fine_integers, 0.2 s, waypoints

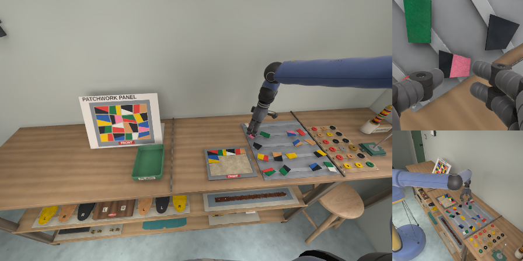R 773 -410 61, 0 1 -100, -77 63 1, 34, tips 0 -29 177, 15 27 178, -15 28 178. Base. Head -5 45. Camera 138 -15 725, 70 -5 -71, -8 -100 -1
77337,-40957,6073,-13434,28345,183,3356,0,-2886,17652,1517,2690,17828,-1517,2751,17802,0,0,0,-797,7809

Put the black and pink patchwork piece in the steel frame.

77435,-40969,6108,-13359,28367,26,3359,0,-2811,17648,1517,2689,17831,-1517,2763,17796,-1,-4,-4,-789,7804
